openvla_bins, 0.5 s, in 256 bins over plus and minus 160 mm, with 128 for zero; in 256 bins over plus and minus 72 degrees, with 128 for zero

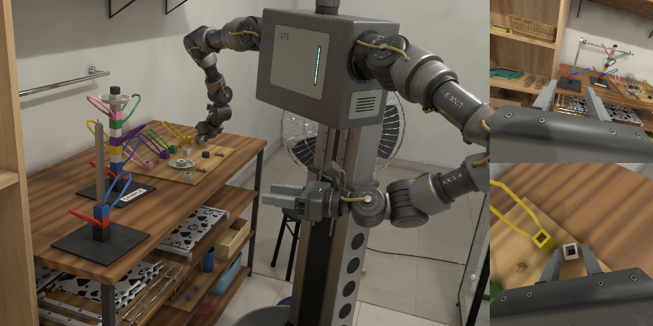R -193 -104 2150, -44 49 75, 81 -15 57, 37. L 60 69 1075, -94 -11 31, 33 -30 89, 54. Base. Camera 703, 8 -93 -35

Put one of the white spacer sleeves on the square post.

128 128 128 128 128 128 0 128 128 128 128 128 128 125 128 128 128
